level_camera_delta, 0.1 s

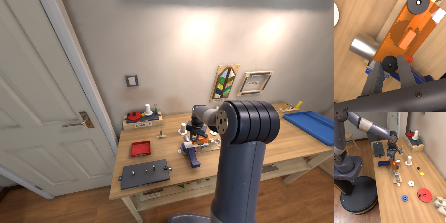R 171 570 474, 0 100 0, 86 0 -50, 26. Base. Camera 1501, 0 59 81, 100 0 0

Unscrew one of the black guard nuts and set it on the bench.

R500500501501466500475
